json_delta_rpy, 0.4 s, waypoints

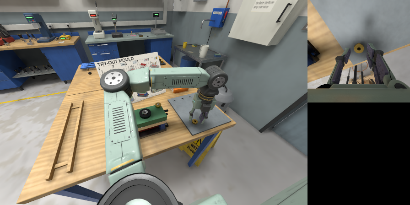R 490 -362 57, 0 0 -100, -42 -91 0, 46. Base. Camera 234 -27 495, 69 -24 -68, -33 -94 0

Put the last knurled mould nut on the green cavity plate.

{"arm": {"position": {"x": 0.4, "y": -0.2, "z": -19.6}, "rotation": {"roll": -0.1, "pitch": 0.0, "yaw": 0.0}, "grip": 0.19}, "base": {"forward": 0.0, "left": -0.2, "turn_left": 0.0}}
